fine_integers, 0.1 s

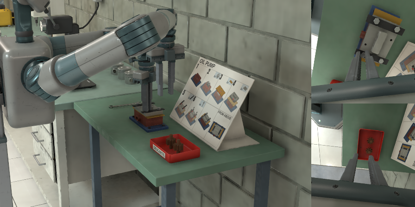R 480 -302 243, 0 0 -100, 100 0 0, 30. L 524 -31 93, 0 0 -100, 86 51 0, 12. Camera -249 -1834 756, 39 87 -31, 91 -41 0
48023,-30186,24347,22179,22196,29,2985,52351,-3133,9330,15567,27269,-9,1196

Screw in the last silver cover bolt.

48024,-30195,24350,22174,22190,14,2985,52366,-3155,9301,15560,27285,16,2696
